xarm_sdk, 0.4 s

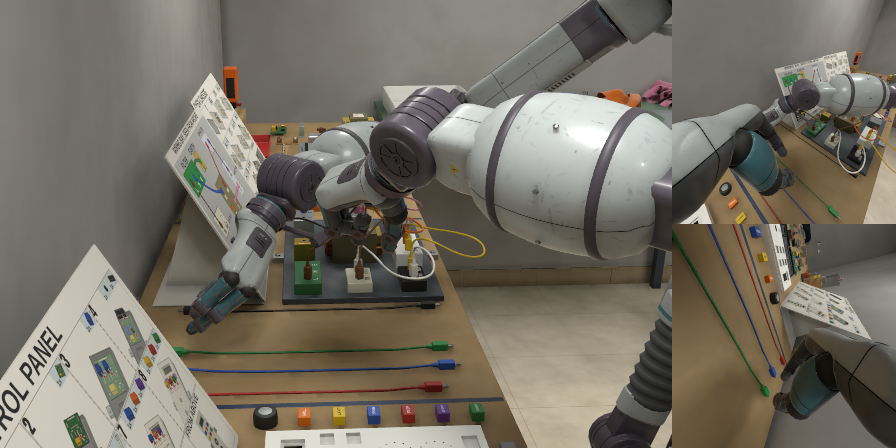R 815 90 63, 71 1 -71, 0 100 1, 11, tips 22 36 153, 23 81 155, 9 54 93. L 566 181 216, -26 -45 -85, -86 50 0, 11, tips 21 -36 153, 23 -81 155, 9 -54 93. Base. Camera 658 1147 582, -4 -94 -34, -100 5 0
right.set_servo_cartesian([815.1, 90.1, 62.5, 179.2, 44.9, 179.6])
right.set_gripper_position(82)
right.move_thumb(21.5, 35.6, 153.1)
right.move_index(23.4, 80.5, 154.7)
right.move_middle(8.8, 54.4, 92.8)
left.set_servo_cartesian([566.0, 180.6, 216.0, 180.0, -31.7, -120.1])
left.set_gripper_position(80)
left.move_thumb(21.5, -35.9, 152.8)
left.move_index(23.0, -80.9, 154.7)
left.move_middle(8.8, -54.2, 93.0)
base.move(0.0, 0.0, 0.0)

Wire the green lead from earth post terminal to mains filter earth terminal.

right.set_servo_cartesian([823.0, 91.1, 50.4, 179.3, 44.9, 179.7])
right.set_gripper_position(84)
right.move_thumb(21.5, 35.7, 153.1)
right.move_index(23.4, 81.1, 154.8)
right.move_middle(8.8, 54.5, 92.9)
left.set_servo_cartesian([566.1, 180.6, 215.6, 179.9, -31.7, -120.1])
left.move_thumb(21.4, -36.0, 152.8)
left.move_index(22.7, -80.7, 154.7)
left.move_middle(8.0, -54.4, 92.4)
base.move(0.0, 0.1, 0.0)
